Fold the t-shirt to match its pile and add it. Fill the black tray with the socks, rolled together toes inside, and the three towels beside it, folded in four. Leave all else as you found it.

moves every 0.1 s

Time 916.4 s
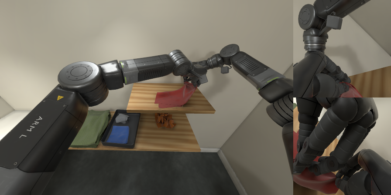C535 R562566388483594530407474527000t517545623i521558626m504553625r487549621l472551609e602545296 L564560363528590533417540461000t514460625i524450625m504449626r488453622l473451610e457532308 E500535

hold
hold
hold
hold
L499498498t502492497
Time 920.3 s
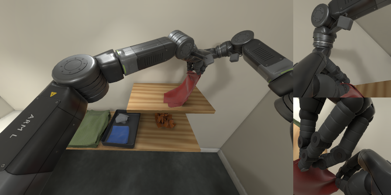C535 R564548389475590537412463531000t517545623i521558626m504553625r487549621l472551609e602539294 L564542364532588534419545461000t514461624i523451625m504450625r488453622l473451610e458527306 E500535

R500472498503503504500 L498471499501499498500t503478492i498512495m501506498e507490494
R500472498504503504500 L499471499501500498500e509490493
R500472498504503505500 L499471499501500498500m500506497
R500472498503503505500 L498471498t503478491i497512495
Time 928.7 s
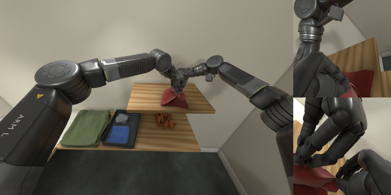C535 R542573385468591526411462526000t517545623i521558626m504553625r487549621l472551609e602552297 L541569360512598514410517459000t513460624i520450626m504450625r488453622l473451610e443531310 E500535

R516512498499499502500 L518514497497502504500
R515513497499498502500 L517516497497502505500
R514513497 L516516497497501505500
R512514497499498501500e501505499 L514518497496501505500
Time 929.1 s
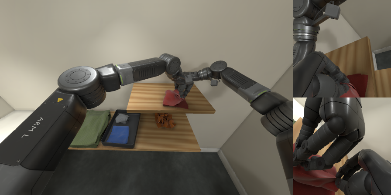C535 R549579384465591524412460524000t517545623i521558626m504553625r487549621l472551609e604556295 L549577359505600508409508460000t513460624i520450626m504450625r488453622l473451610e454535310 E500535

R510513497498498501500 L512518497497501504500
R509514498 L510519498498500503500
R506513498498499500500 L508518498498500503500
R505511498499499500500 L506515498498500502500
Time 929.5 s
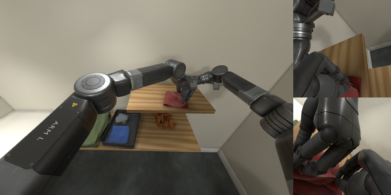C535 R553585384464591521412459524000t517545623i521558626m504553625r487549621l472551609e604558295 L553584359500600504408502461000t513460624i520450626m504450625r488453622l473451610e462539309 E500535

R503508498499498500500 L504512497499500502500
R502507497 L502508498
L500504498500500501500
hold
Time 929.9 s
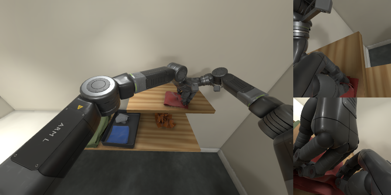C535 R554587383463591520411459523000t517545623i521558626m504553625r487549621l472551609e604559295 L555588358498600503408500461000t513460624i520450626m504450625r488453622l473451610e465542309 E500535

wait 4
R498499499
hold
hold
hold
R500499499t500511495i499488496m500497499r500502500l500501500
R501498499t499499499i500497498m500504500r500509501l499507501 L499499499
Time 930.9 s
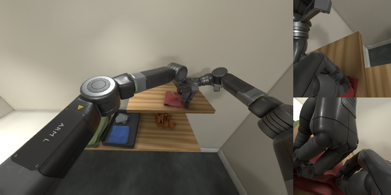C535 R554587384464591520411459523000t517545623i521558626m504553625r487550621l472552609e604559296 L555588358498600503408500461000t513460624i520450626m504450625r488453622l473451610e465542309 E500535

R503497499t498486502i500507499m500512501r499516501l500515501
R504496499t498481502i500510499m500513500r500518501l500517500
R504495498t498481502i500511500m500513501r501511499l501512499
R504492498t499490500i500506500m500506500r501506499l501506499
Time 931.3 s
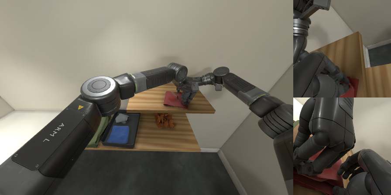C535 R556586383464591520411459523027t515526625i521568625m504568625r487567622l472569609e604559295 L555588358498600503408500461000t513460624i520450626m504450625r488453622l473451610e465542309 E500535

R504488498t500497500i500502500
R505485497l500501500
R507481496499501498500
R512478495499503496500
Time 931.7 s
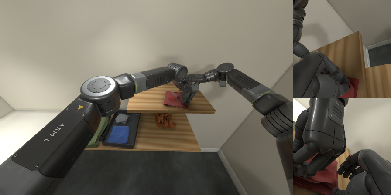C535 R559580383465592520411461524029t515525625i521569625m504569625r487569621l472570609e604556295 L555588358498600503408500461000t513460624i520450626m504450625r488453622l473451610e465542309 E500535

R517477494499505495500
R520481491499506495500
R521485490499507496500e514488487
R520489491499507497500
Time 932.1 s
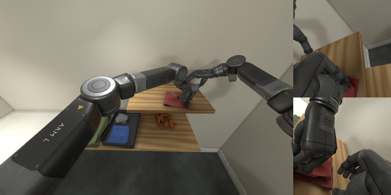C535 R568574380472594521411467532029t515525625i521569625m504569625r487569621l472570609e609551291 L555588358498600503408500461000t513460624i520450626m504450625r488453622l473451610e465542309 E500535

R512493494
R504497497
R499499499500500500500
hold
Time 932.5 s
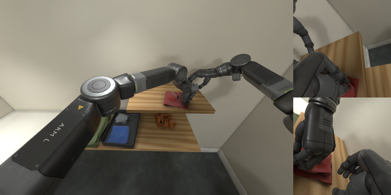C535 R570573379474594521412467534029t515525625i521569625m504569625r487569621l472570609e611550289 L555588358498600503408500461000t513460624i520450626m504450625r488453622l473451610e465542309 E500535

hold
R503496498500501500500 L499498499501500497500t503483493i500510496m500504498r499497500l499498500
R508494497500502500500 L500498500502501494500t502499498i501495500m500491500r499489501l497487502
R513492496500503501500 L500498501502501493500t502518500i501481501m500478501r498471502l498474501
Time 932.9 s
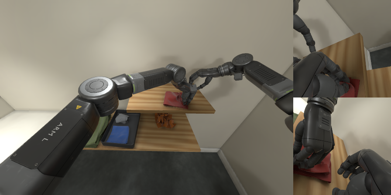C535 R573572379474594522413467536029t515525625i521569625m504569625r487569621l472570609e611550288 L555588359503600505408505461000t514460623i522447626m504446625r487446622l471444611e463543310 E500535

R515491496499503501500 L501498500503502493500t501525500i499473499m500474501r499470501l500476500
R518490495499503501500 L501498500503502493500t501525501i499476499m500482500r501480499l502484499
R518490494499503500500 L502498500503503493500t500513500i499488499m500490499r502493498l502492499
R517491492500503500500 L501498500502502494500t500504500l501494499
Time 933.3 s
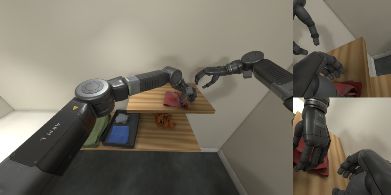C535 R580569378474594522415467540029t515525625i521569625m504569625r487569621l472570609e613549286 L557587360513599508408515465048t515485624i521421625m504423625r487421622l472422610e459545311 E500535

R515492492500503501500 L502498499502502494500
R515493491499503501500 L501497500503502493500l500498499
R515494491499503501500 L501497499503503493500
R514496491500503500500 L501498499502503493500
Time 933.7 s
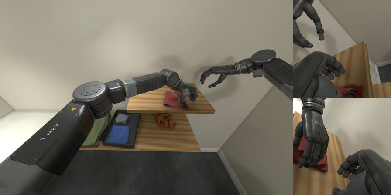C535 R587566375473594522417466544029t515525625i521569625m504569625r487569621l472570609e616549283 L558587360521597511408524468049t515485624i521422625m504421625r488421622l472419609e456548312 E500535

R513498491500503500500e507499492 L501498500502502493500
R513498490499503501500e507498490 L501497500502502493500
R513498489499503502500 L501497499503502493500
R512498487499503502500 L501496499502502493500
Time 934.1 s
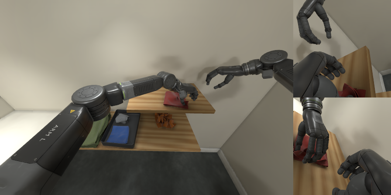C535 R592566372473594523419465547029t515525625i521569625m504569625r487569621l472570609e620549278 L559586361530595513410532471049t515485624i521422625m504421625r488421622l472419609e453551313 E500535

R511500486499503501500 L501498499502503493500
R511499485499504501500 L501497499502502494500
R511499484499504501500 L501498499501501496500
R511498482499503501500 L503497503501501498500
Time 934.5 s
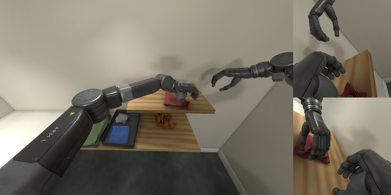C535 R597566365472593523423464552029t515525625i521569625m504569625r487569621l472570609e624550272 L561585361538592514412540475049t515485624i521422625m504421625r488421622l472419609e451555313 E500535

R510498481499503501500 L506498507
R510498480500503502500 L508499510
R509499480500503502500 L508499512
R508499481499503501500 L508499513
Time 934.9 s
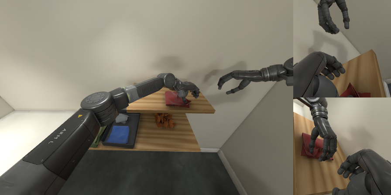C535 R601566358471593523426463556029t515525625i521569625m504569625r487569621l472570609e628551263 L564585366538591514412540475049t515485624i521422625m504421625r488421622l472419609e458557312 E500535

R505498484499502501500 L509498513
R503498488499502501500 L509497512e531496491
R502498491 L509496511e532494490
R501499494500501500500 L507491508e528493490
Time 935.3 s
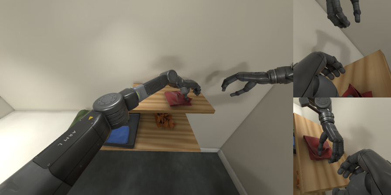C535 R603566354471593523427463558029t515525625i521569625m504569625r487569621l472570609e630552258 L568585371538591514412540475049t515485624i521422625m504421625r488421622l472419609e469556309 E500535

L505490503e521494492
L501491500
hold
hold
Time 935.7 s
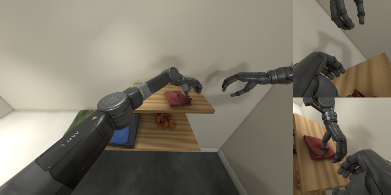C535 R603567354471593523428463558029t515525625i521569625m504569625r487569621l472570609e630552258 L569582372538591514412540475049t515485624i521422625m504421625r488421622l472419609e473555308 E500535

hold
L499499498
hold
hold
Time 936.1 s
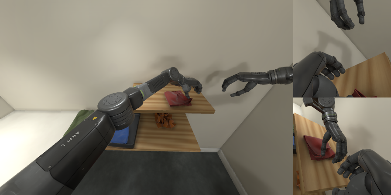C535 R603567354471593523428463558029t515525625i521569625m504569625r487569621l472570609e630552258 L569582372538591514412540475049t515485624i521422625m504421625r488421622l472419609e474555307 E500535

hold
R498498498t500495500i500505500m500506500r500506500l500506500 L497491497t500505500i500494500m500495500r500494500l500495500
R496499497t500489500i500511500m500511500r500511500l500512500 L495484497t500507500i500493500m500493500r500493500l500493500
R494500496t500484500i500516500m500516500r500516500l500516500 L492480495500497500500t500506500
R492502494500501500500 L487481492499495500500
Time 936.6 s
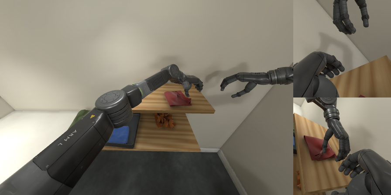C535 R602567353471593523428463558048t515516625i521579625m504579625r487579622l472582609e630553257 L568578372538591514412540474060t515491624i521415625m504415625r488415622l472413609e471552308 E500535

R490503493500503500500 L480485487498493500500
R488504493500504500500 L475488484498491500500
R487504493500503500500 L471492481498490501500e456471505
R487505493500503500500 L469493480498490501500e460465500
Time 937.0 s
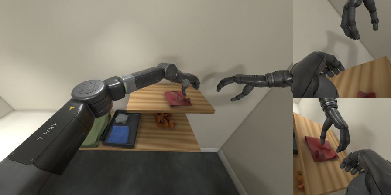C535 R599569351472593524430463561062t515508625i521585625m504585625r487586621l472588609e632553253 L560573367535592517416539463062t515491624i521415625m504414625r488415622l472412609e454544312 E500535

R487505492500503500500 L470496480498490501500e465464495
R486505493500504500500 L472498481498490500500e472465492
R485505493500504500500 L473500482499489500500
R484505494501504500500 L473500483499489500500
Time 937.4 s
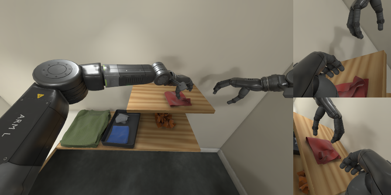C535 R594571349473593526433463564062t515508625i521585625m504585625r487586621l472588609e633554249 L548573360532592521422538451062t515492624i521415625m504414625r488415622l472412609e441529309 E500535

R483505494501504500500 L473502483499489500500
R481505494500504500500 L473503484499489500500
R482504494500503500500 L475503485500490500500
R485504495500503500500 L479503487500491500500e485496496
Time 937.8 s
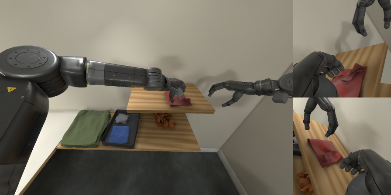C535 R588573348474593527436463568062t515508625i521585625m504585625r487586621l472588609e634555246 L539574355529593524429538441062t515492624i521415625m504414625r488415622l472412609e432523306 E500535

R488503496 L484502490500493500500
R491502497500502500500 L489502492500495500500
hold
L497500497
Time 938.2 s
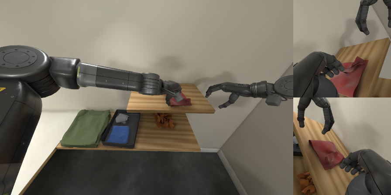C535 R584575347475593528439462569062t515508625i521585625m504585625r487586621l472588609e634555246 L534575352527592527434538435062t515492624i521415625m504414625r488415622l472412609e429522306 E500535

R498499498
hold
hold
R496498505499497499500 L499502499500499500500t500505500i500495500m500495500r500495500l501498500
R492497512498493498500 L498506499500497500500t500507500i500493500m500493500r500493500l501496499
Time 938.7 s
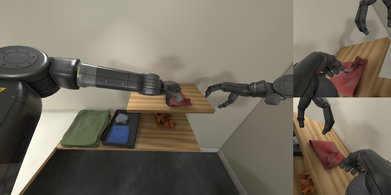C535 R584575347475593527438463569062t515508625i521585625m504585625r487586621l472588609e634555247 L533575352527592527435538435064t515492624i521414625m504413625r488414622l472411609e428522306 E500535

R487497519498489496500e492493534 L498511500499495500500
R485497523497487495500e488491540 L498513500499494500500l500496499
R482497525497485495500 L498514500500494500500
R481498524496485495500 L498512499500494500500
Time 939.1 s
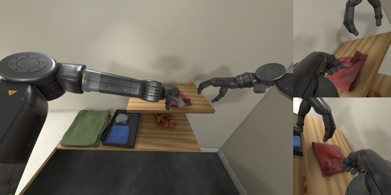C535 R578575356476595519425470558062t515508625i521585625m504586625r487586621l472588609e629552262 L533581352525593528440537430075t515498624i521408625m504408625r488408622l473407608e430526307 E500535

R480498522497485495500 L498511499500494500500
R480497520497485495500 L499509499500494500500
R478498520497486494500 L499508499501495500500
R477499520497486493500 L500507499500495500500
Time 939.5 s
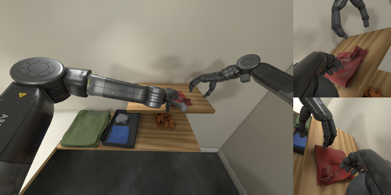C535 R570574365481598509411479541062t515508625i521585625m504586625r487586621l472588609e619550279 L533585352522593530446538425075t515498624i521408625m504408625r488408622l473406607e432529309 E500535

R473500519498486493500 L499505500500495500500
R471501518498487493500 L500504501500495500500
R471504517498487493500e461490534 L500504501500496500500
R474507515498487492500 L500505500500496501500
